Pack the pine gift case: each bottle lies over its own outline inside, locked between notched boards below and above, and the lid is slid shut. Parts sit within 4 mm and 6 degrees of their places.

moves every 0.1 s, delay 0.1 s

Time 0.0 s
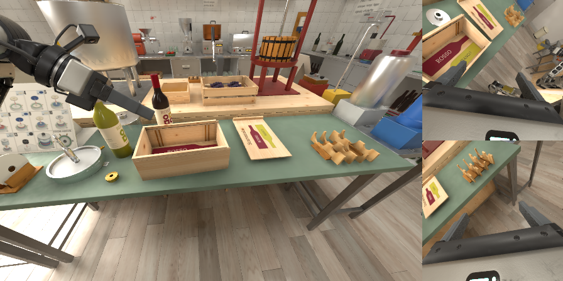C539 R625577277528561574589514456110e576600206 L462538322571566523554468422110e386552273

hold
L494490507502497502500
L484474517505493504500
L477464524508490506500
L474462526509489508500
L473463527508488509500
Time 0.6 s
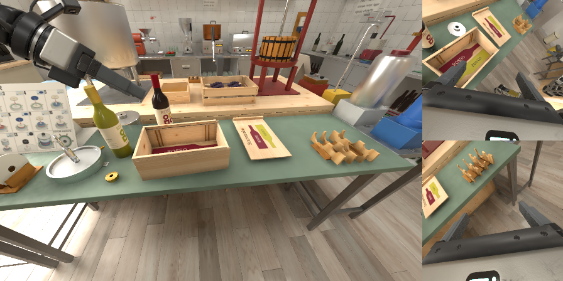C539 R625577277528561574589514456110e577600206 L455527329564568536564479426110e386546276

L472464527508488509500
L474469525508489509500
L478475521507490508500
L485484513504493505500
L493494506
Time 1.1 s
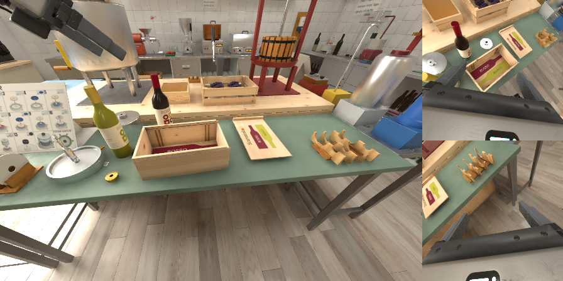C539 R625577277528561574589514456110e576600206 L442511342544571555579499439110e390532281

hold
hold
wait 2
B501500500
B509500497
L500500500 B523500493
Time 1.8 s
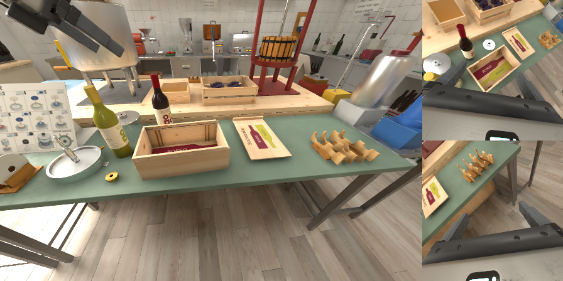C539 R625577277528561574589514456110e577600206 L441510342543571556580500440110e390531282

B539500489
B551499486
B557499483
B558499482
B555499483
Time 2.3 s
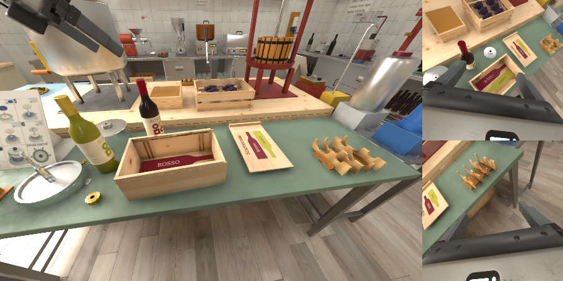C539 R625577277528561574589514456110e576600208 L441510342543571556580500440110e390531286

B548499486
B536500490
B521500494
hold
hold
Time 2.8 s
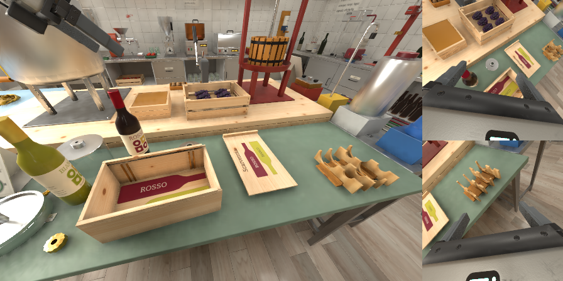C539 R625577277528562574589513456110e577599205 L441510342543571556580499440110e390531281

hold
hold
hold
hold
hold
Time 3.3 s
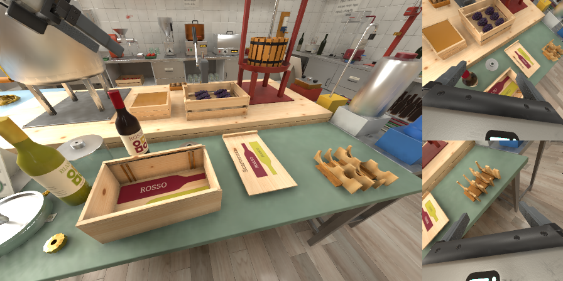C539 R625577277528561574589514456110e577600206 L441510342543571556580500440110e390531282

R513507516495495502460
R526513533490490504460
R527515544487488504460
R521514547486488503460
R515513549486487502469
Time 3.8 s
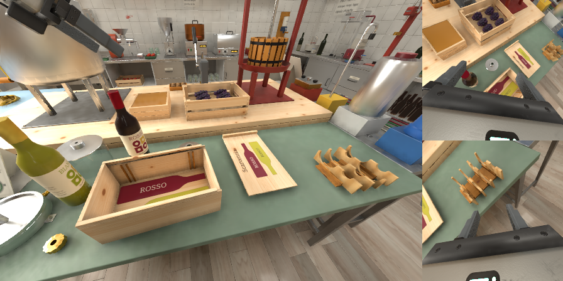C539 R634582291514573567593512467044e592594211 L441510342543571556580500440110e390531282

R512512550485486502500e545468537
R510511551484485501500e542462542
R508510550483485500500e538456544
R506508542485487499500
R504505534488489498500
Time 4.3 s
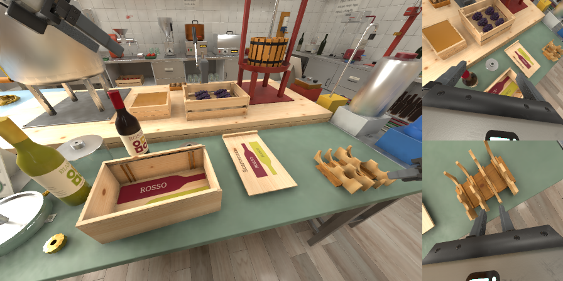C539 R639589319497591542599508491028e619570235 L441510342543571556580500440110e390531282

R503504530489490498500
R502503529489490498500
R501502528489490497500
R500501528489490496500
R499500528489490496500e480488553
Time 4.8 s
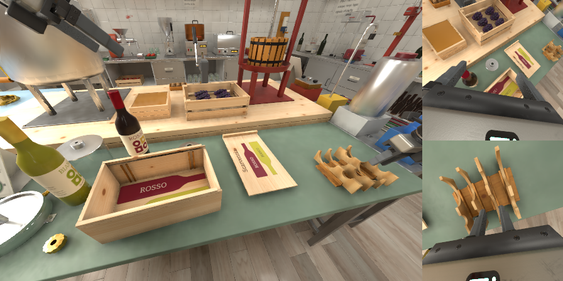C539 R641591334496598521600503508028e619558258 L441510342543571556580500440110e390531282

R496498525489490496500e478485550
R493496520490491496500
R496496511494494497500
R499498504
hold
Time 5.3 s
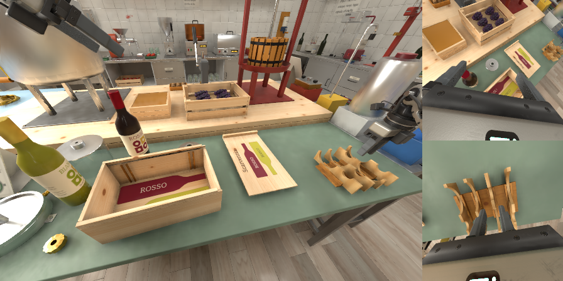C539 R639589342499600506598500521028e611552275 L441510342543571556580499440110e390531282

hold
hold
R500514500501501500500
R501528500
R501531501
R500523502
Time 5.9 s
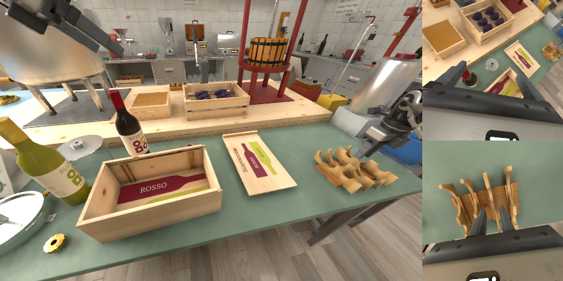C539 R639595342499600507598500520028e611555274 L441510342543571556580499440110e390531282

R499512501
hold
R500501500
hold
R500500500500500500472
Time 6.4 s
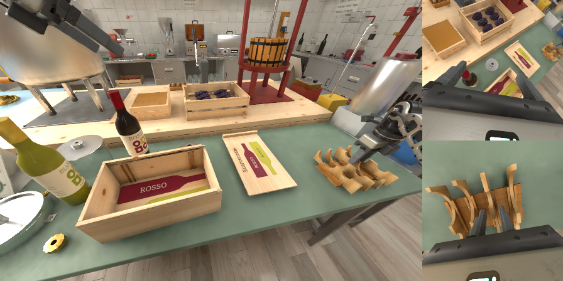C539 R639601343499600507598500520028e610557274 L441510342543571556580499440110e390531282

hold
hold
hold
hold
hold
R500487500
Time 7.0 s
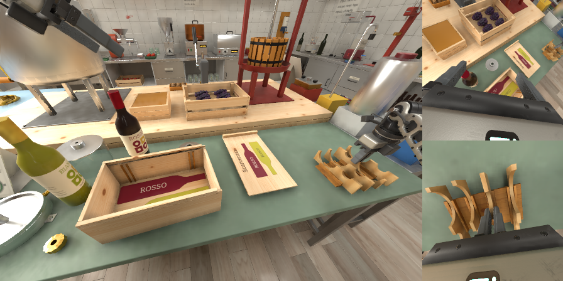C539 R639601343499600507598500520007e610557274 L441510342543571556580499440110e390531282

R498473500
R487460498
R474455495
R461459493500501501500e512490488
R451467492e514487485
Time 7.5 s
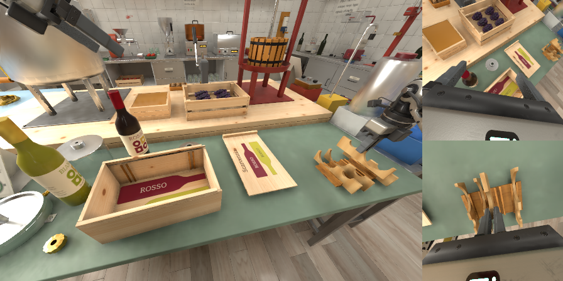C539 R631584342499600508598499520007e612554272 L441510342543571556580500440110e390531282

R445474490500500502500e513485487
R442478490e510484490
R441480490e507480496
R440482491e503479502
R440484491500500502500e500480506
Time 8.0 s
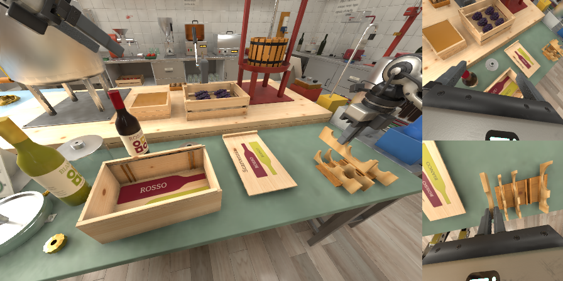C539 R602571337499600508598500519007e618545267 L441510342543571556580500440110e390531282

R440486491501500502500e496484510
R439488491e492485515
R438489492e488483520
R439490492500499501500e486484521
R439491492501499501500e481486525
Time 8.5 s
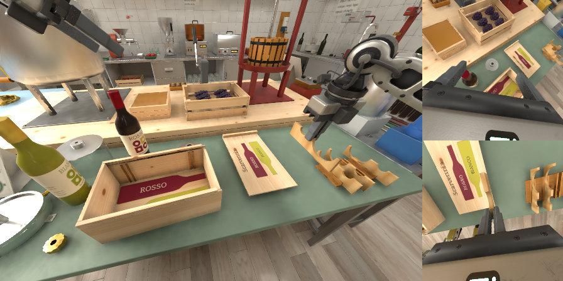C539 R570564332497600510598501519007e616536273 L441510342543571556580499440110e390531282

R439493492501499501500e477485526 Le500501500
R439495493e472486528
R439497493501498500500e469490528
R439499493
R438500493501498501500e460491527
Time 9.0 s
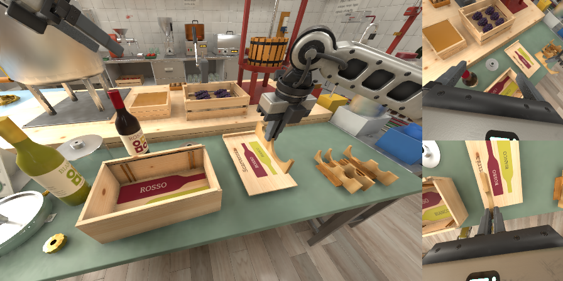C539 R538561328497599511598500522007e602529287 L441510342543571556580500440110e390531282

R438502494501498501500e459484523
R439505494
R440507495501498500500
R441511496502497500500
R443514496
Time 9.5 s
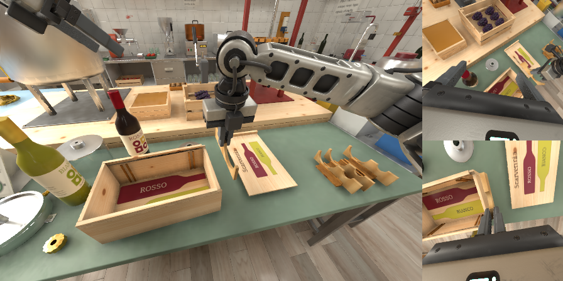C539 R505564324497599512597500525007e578524300 L441510342543571556580500440110e390531282

R451515497501498501500
R464513498501498501500
R481508500
R494502500
hold
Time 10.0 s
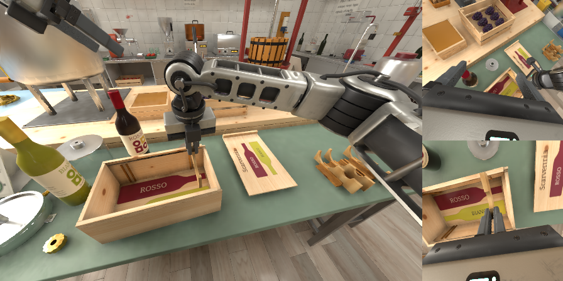C539 R486570323496599514596500528007e559526304 L441510342543571556580500440110e390531282

hold
hold
R500505500
R500510499
R500510497
R501507497
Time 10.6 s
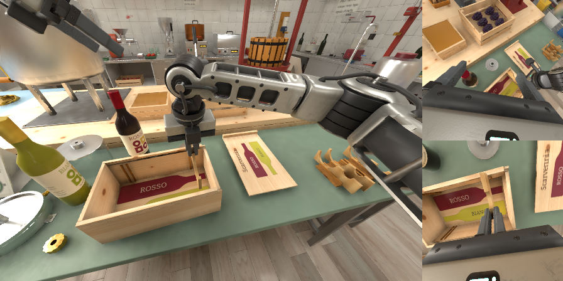C539 R486572323496599514596500528007e559527304 L441510342543571556580499440110e390531282

R501506498499500500500
R500507500497500499500
R500510501496500499500
R499512501496500499500
R499512501497500499500
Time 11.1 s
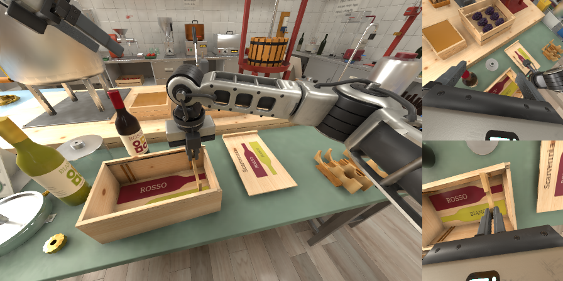C539 R486576322496599511596500528007e559529304 L441510342543571556580499440110e390531282

R500510501497500499500
R500506501
hold
hold
hold
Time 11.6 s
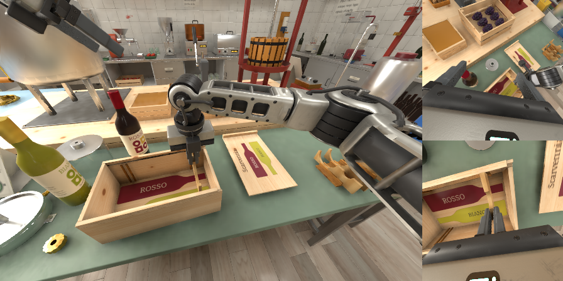C539 R486580323498600507596500528007e557531304 L441510342543571556580500440110e390531282

R499508500
R499518500
R499527499
R499532500
R499535499
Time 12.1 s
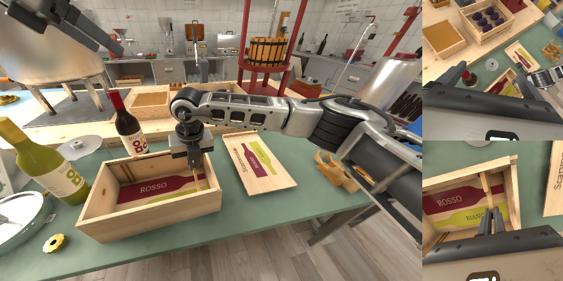C539 R486591323498600507596500527007e557537304 L441510342543571556580500440110e390531282

R499533500
R499523500
R499513500
R500505499
R500502499
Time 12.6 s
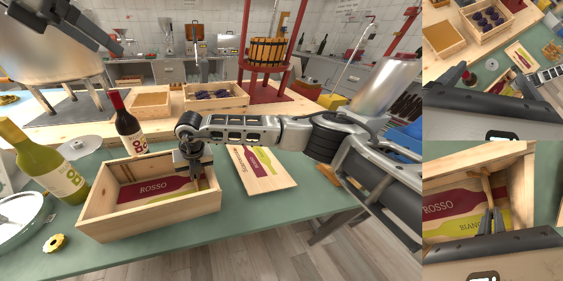C539 R486601323498600507596500527007e557542304 L441510342543571556580500440110e390531282

hold
hold
R499500500499500500517
hold
R500500500
hold
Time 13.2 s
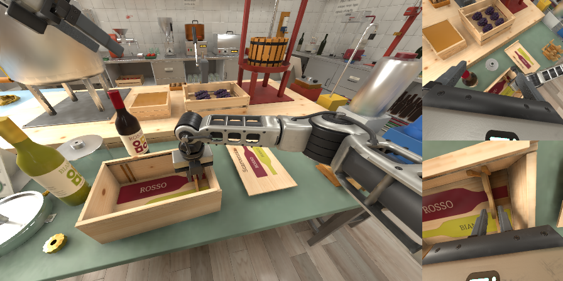C539 R485601323498600506596500527024e557542304 L441510342543571556580499440110e390531282

R501487500
R500465500
R500447500
R501442500
R515453501500500500504
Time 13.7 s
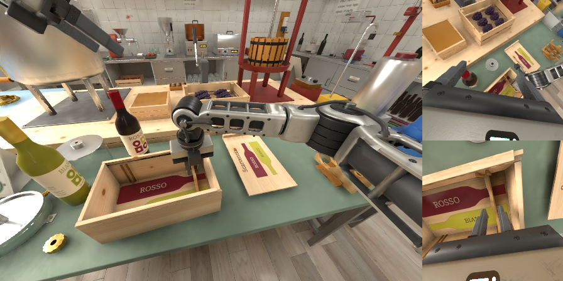C539 R485589323497600506596501527024e557536304 L441510342543571556580499440110e390531282

R539473502500501500500
R557490503
R563500504499501500500
R563506504
R563508504
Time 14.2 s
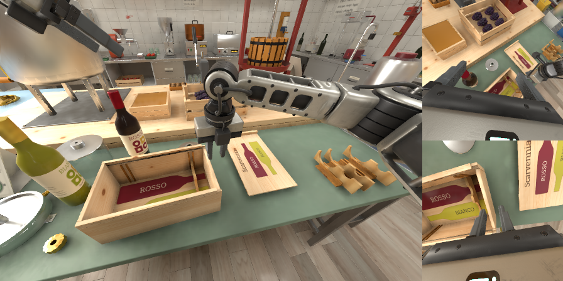C539 R506575324497600507597501526028e576530301 L441510342543571556580499440110e390531282

R563508504500501500500
R562508504
R562508504499501499500
R562508504499501499500
R562508505
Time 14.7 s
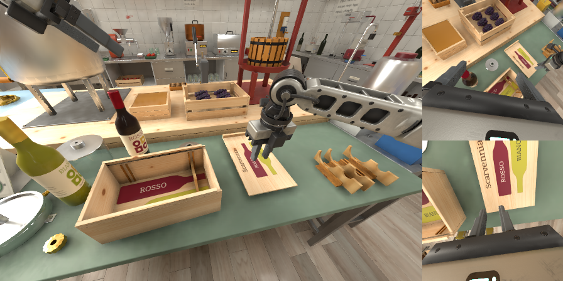C539 R540579326497600506597501525028e603533287 L441510342543571556580499440110e390531282

R563507505500501500500
R563506505
R562506505500501499500e522498468
R562505506500501499500e517498472
R562505506500502499500e514498475
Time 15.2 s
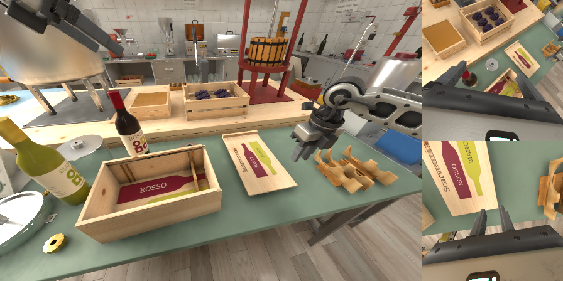C539 R576583329498600506597501523028e620534266 L441510342543571556580499440110e390531282

R562506505
R563505506
R563506506
R562507506501501500500
R557507505
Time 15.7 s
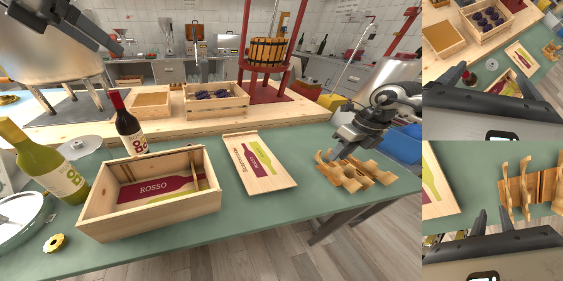C539 R607586332498600506598501522028e624534259 L441510342543571556580499440110e390531282

R549507504500501499500
R533505503
R514503501
hold
R499500500
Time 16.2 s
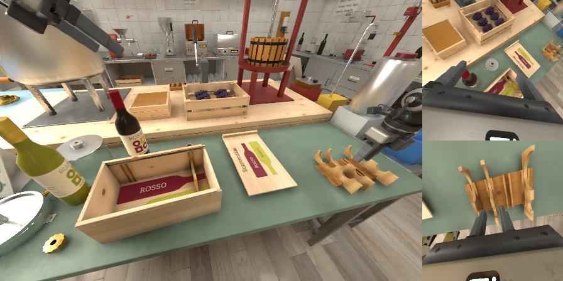C539 R628589334498600506598501520028e624535259 L441510342543571556580500440110e390531282

hold
hold
R499515502501500499500
R499529503
R499531503
